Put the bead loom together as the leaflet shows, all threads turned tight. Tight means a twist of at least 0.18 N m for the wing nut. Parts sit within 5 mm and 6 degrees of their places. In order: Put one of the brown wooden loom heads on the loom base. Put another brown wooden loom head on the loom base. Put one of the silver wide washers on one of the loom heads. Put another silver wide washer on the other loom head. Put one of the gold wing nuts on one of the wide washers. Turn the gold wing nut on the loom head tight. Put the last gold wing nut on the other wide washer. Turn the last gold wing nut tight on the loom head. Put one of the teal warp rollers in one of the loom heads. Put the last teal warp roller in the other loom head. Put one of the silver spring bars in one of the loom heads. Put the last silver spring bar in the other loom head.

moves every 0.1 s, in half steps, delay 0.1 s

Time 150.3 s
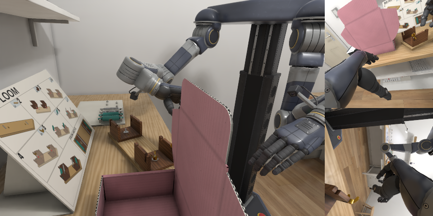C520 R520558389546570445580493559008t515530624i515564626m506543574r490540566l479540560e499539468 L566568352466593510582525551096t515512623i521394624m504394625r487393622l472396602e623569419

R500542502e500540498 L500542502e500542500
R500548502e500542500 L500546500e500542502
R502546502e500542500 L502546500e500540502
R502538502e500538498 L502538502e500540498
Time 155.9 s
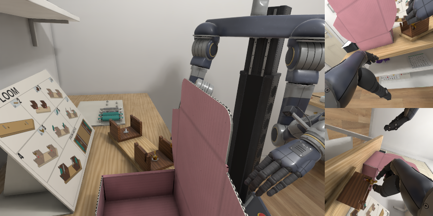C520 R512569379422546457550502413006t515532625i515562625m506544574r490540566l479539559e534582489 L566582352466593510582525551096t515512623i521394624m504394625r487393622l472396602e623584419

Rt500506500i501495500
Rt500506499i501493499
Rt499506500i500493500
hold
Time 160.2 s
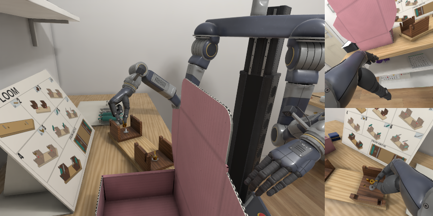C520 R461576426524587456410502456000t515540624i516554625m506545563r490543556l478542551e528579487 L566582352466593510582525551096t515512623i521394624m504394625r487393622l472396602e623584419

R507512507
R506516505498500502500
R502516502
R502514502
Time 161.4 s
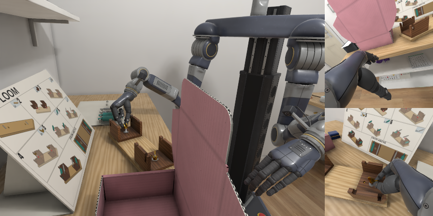C520 R462580427523586455410500456000t514541624i516554625m506545563r490543556l478542551e532581489 L566582352466593510582525551096t515512623i521394624m504394625r487393622l472396602e623584419

R502484500
R502486502
R502490502498500500500
hold
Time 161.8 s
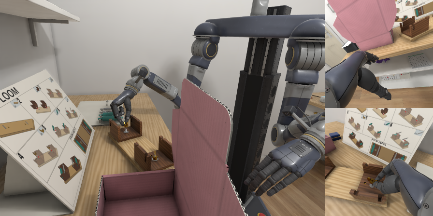C520 R462578427523586454410500456000t514541624i516554625m506545563r490543556l478542551e531581488 L566582352466593510582525551096t515512623i521394624m504394625r487393622l472396602e623584419

hold
hold
Rt503508498
hold
R502498500502500502500
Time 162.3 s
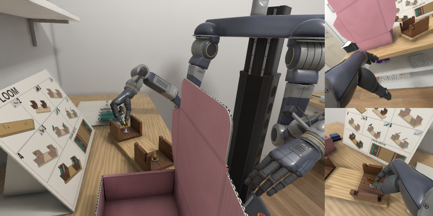C520 R462578427523586454410500456000t515540624i516554625m506545563r490543556l478542551e531581488 L566582352466593510582525551096t515512623i521394624m504394625r487393622l472396602e623584419

R502498500506500505500
R502500500511500509500
R502500498513500511500
R504498498515500512500
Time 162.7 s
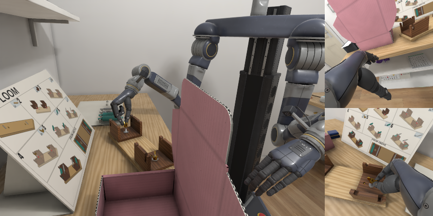C520 R462578427519589459410498456000t515540624i516554625m506545563r490543556l478542551e531580488 L566582352466593510582525551096t515512623i521394624m504394625r487393622l472396602e623584419

R504498498515500514500
R502500498515500514500
R502500498515500512500
R502500498515500512500
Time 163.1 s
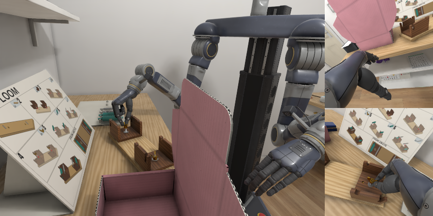C520 R462578426510595469411495455000t515540624i516554625m506545563r490543556l478542551e531580487 L566582352466593510582525551096t515512623i521394624m504394625r487393622l472396602e623584419

R502504498511500509500
R502508500508500505500
R502512502
R502510502
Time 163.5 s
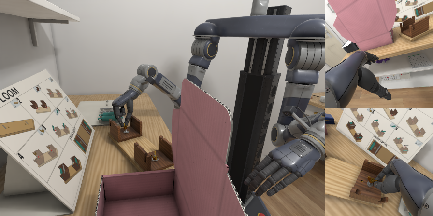C520 R462580426504597477411493455000t515540624i516554625m506545563r490543556l478542551e531581487 L566582352466593510582525551096t515512623i521394624m504394625r487393622l472396602e623584419

R504510500
hold
hold
hold
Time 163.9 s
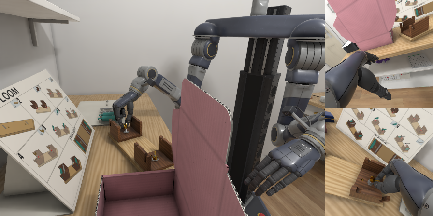C520 R462581426505597477411494455000t515541624i516553625m506545563r490543556l478542551e532581488 L566582352466593510582525551096t515512623i521394624m504394625r487393622l472396602e623584419

R502494500
R502492500
R500490502
R500490502
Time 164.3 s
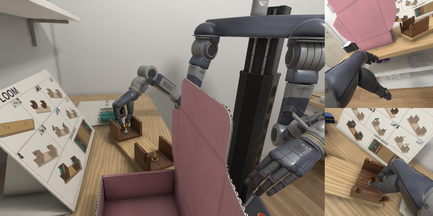C520 R462580426505597477411494455000t515540625i516554625m506545563r490543556l478542551e532581487 L566582352466593510582525551096t515512623i521394624m504394625r487393622l472396602e623584419

hold
R502496502
hold
hold
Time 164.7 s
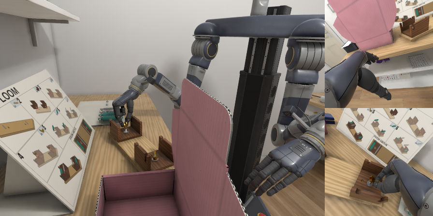C520 R462579426505597477411494455000t516540625i516554625m506545563r490543556l478542551e531580487 L566582352466593510582525551096t515512623i521394624m504394625r487393622l472396602e623584419

R502498500504500502500
R502498500508500505500
R502498498511500507500
R502498498515500510500
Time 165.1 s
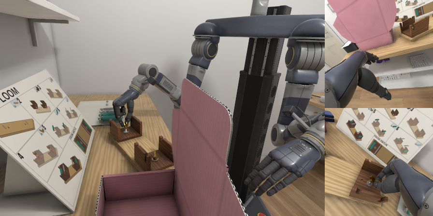C520 R462579426503598481411493455000t516540625i516554625m506545563r490543556l478542551e531580487 L566582352466593510582525551096t515512623i521394624m504394625r487393622l472396602e623584419

R504498498517498510500
R504496496519498510500
R504496496519500512500
R504498498519502512500e490496497
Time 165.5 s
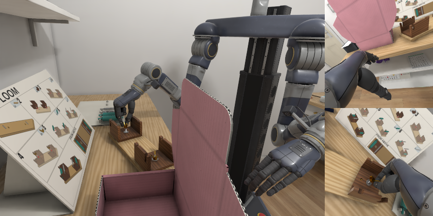C520 R463579426495600494412493453000t516540625i516554625m506545563r490543556l478542551e529580485 L566582352466593510582525551096t515512623i521394624m504394625r487393622l472396602e623584419

R504498498519500510500
R502498498517500510500
R504500496515500510500
R504502498515500510500
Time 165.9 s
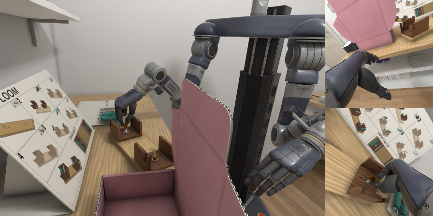C520 R463579426487599508413492452000t516540625i516554625m506545563r490543556l478542551e528579484 L566582352466593510582525551096t515512623i521394624m504394625r487393622l472396602e623584419

R502506500510500505500
R502512500504500502500t501509497
R502512500
R502508500
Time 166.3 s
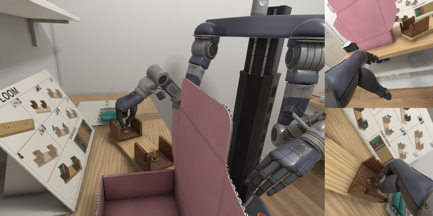C520 R463580426483598514413492452000t515540625i516554625m506545563r490543556l478542551e528579484 L566582352466593510582525551096t515512623i521394624m504394625r487393622l472396602e623584419

hold
hold
hold
Rt501505499i501496499
Rt501500500i500499500
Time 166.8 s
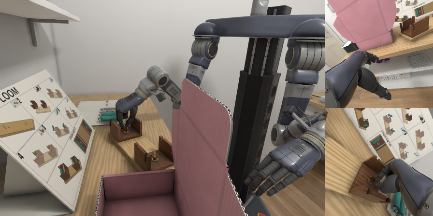C520 R463581426483598514413492452000t515540625i516554625m506545563r490543556l478542551e529579484 L566582352466593510582525551096t515512623i521394624m504394625r487393622l472396602e623584419

Rt500498500i500501500
Rt500497500i500502500
Rt500497500i500504500
Rt500493500i499507500m500500502r500499502l500499501
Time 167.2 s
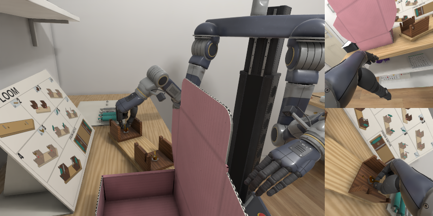C520 R463581426483598514413492452000t515537625i516556626m506545562r490543556l478542551e529579484 L566582352466593510582525551096t515512623i521394624m504394625r487393622l472396602e623584419

Rm500497504r500496504l501497503
Rm500500505r500499505l500499504
Rm500498506r500499503l500499503
Rm500500507r500501505l500501504
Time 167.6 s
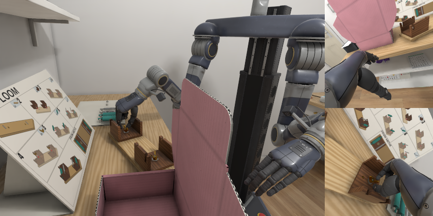C520 R463581426483598514413492452006t515532625i515562626m507544567r490541560l478540554e528579484 L566582352466593510582525551096t515512623i521394624m504394625r487393622l472396602e623584419

Rl501499504
Rm500501503l501499504
Rt500499500m500501502r500500502
Rt500499499
Rr500499501
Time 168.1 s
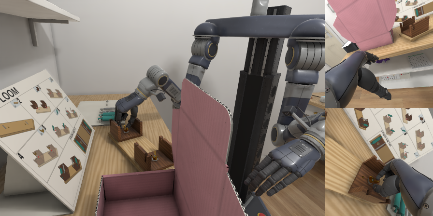C520 R463581426483598514413492452006t515532625i515562626m507543573r490541565l479539559e528579484 L566582352466593510582525551096t515512623i521394624m504394625r487393622l472396602e623584419

R504498500498522500500r500499501
R508496497496562500500t499498500
R509496493494588497500
R505496490493598491500t500498501
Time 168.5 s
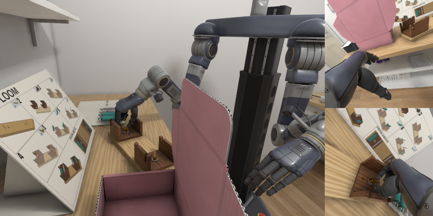C520 R464581425489598516402492480006t515532624i515562626m507544574r490540566l479539560e526576477 L566582352466593510582525551096t515512623i521394624m504394625r487393622l472396602e623584419

R501494492493592491500t500500501
R498494496495576493500
R496494498494566495500e507464432
R496494500494564497500e537462415
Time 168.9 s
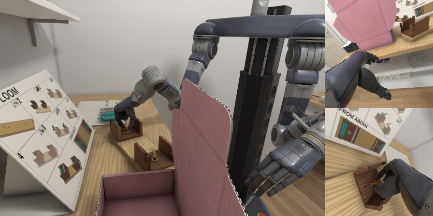C520 R465580423503599514407497538007t515531625i515563626m507544574r490540566l479539560e522569465 L566582352466593510582525551096t515512623i521394624m504394625r487393622l472396602e623584419

R500498500496568500500e550450407
R500498502500570500500e541434410
R502498498500522500500t502502499i500499499e553454437
R502496496500446500500e570508485
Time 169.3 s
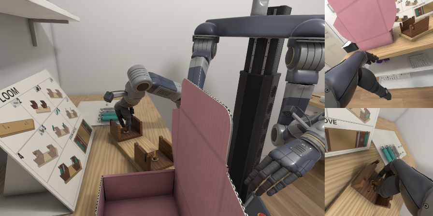C520 R464580423510599507440501580008t513531625i515563626m507544574r490540566l479539560e534557444 L566582352466593510582525551096t515512623i521394624m504394625r487393622l472396602e623584419

R502490502502402502500t503501499
R501484506501390506500t501500500
R502484504501388508500
R502484502499388508500t499499501i500501501
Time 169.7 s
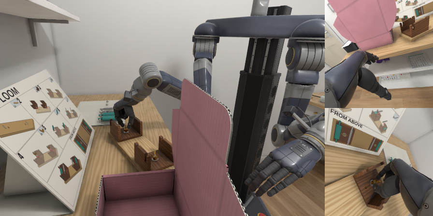C520 R465578423502599512402499521005t516532624i516561625m507544574r490540566l479539560e543569454 L566582352465593510582525551096t515512623i521394624m504394625r487393622l472396602e623584419

R502488502500388502500
R502492502503388494500
R502496502505388490500
R500498502507390491500
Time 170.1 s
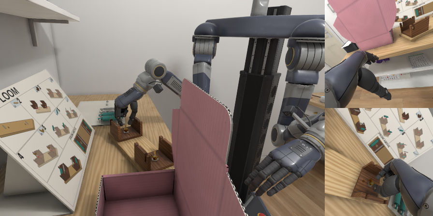C520 R465576422493599511420501440007t515531625i516562626m507544574r490540566l479539560e539573461 L566582352465593510582525551096t515512623i521394624m504394625r487393622l472396602e623584419

R500498504502388496500
R502498504496388500500
R501498506492388499500
R501500506494388497500
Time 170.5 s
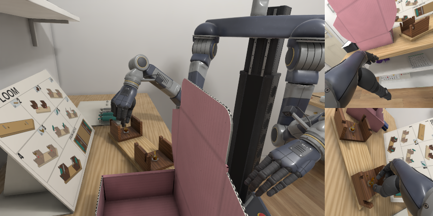C520 R465576422488599506481503402007t515531625i516562626m507544574r490540566l479539560e530571461 L566582352465593510582525551096t515512623i521394624m504394625r487393622l472396602e623584419

R500498504496404498500e424468514
R498496504498432498500e425484549
R500498504498450498500e429492569
R501500506500454498500e435486568
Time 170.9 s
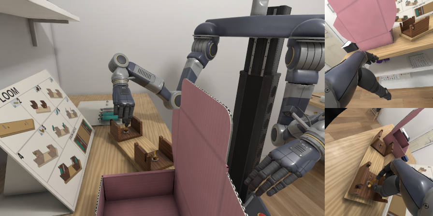C520 R465575422489599494553501415007t515531625i516562626m507544574r490540566l479539560e510565470 L566582352466593510582525551096t515512623i521394624m504394625r487393622l472396602e623584419

R501500506500456498500e440476554 L502498502
R502500504500470498500
Re485492513
hold
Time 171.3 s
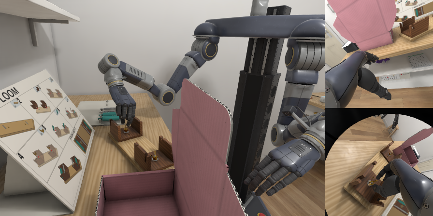C520 R465576423492599492573500432007t515531625i516562626m507544574r490540566l479539560e502562477 L566582352466593510582525551096t515512623i521394624m504394625r487393622l472396602e623584419

hold
R500516502e501504510
R500530502500508500500e506512521
R502522502500546500500e532534525
